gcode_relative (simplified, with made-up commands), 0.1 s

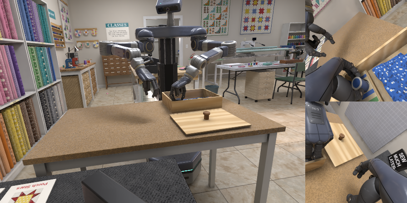R 546 -260 131, 0 0 -100, 86 50 0, 49, tips 15 15 125, 24 79 126, 6 79 126, -10 40 66, -22 39 60. L 492 -90 69, 0 -1 -100, 0 100 -1, 26, tips 15 -25 124, 24 -65 126, 6 -67 125, -10 -42 56, -22 -42 51. Base. Camera 1476 -393 360, -95 15 -28, 17 98 -5

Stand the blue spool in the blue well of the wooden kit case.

T1 G91 G1 X0.0 Y0.0 Z0.0 A0.0 B0.0 C0.0 S48.8
T2 G91 G1 X-0.1 Y0.3 Z0.1 A0.0 B0.0 C0.0 S24.0
T2 M100 (thumb) -0.5 4.1 0.5
T2 M100 (index) 0.1 -2.5 0.5
T2 M100 (middle) 0.0 -2.0 0.5
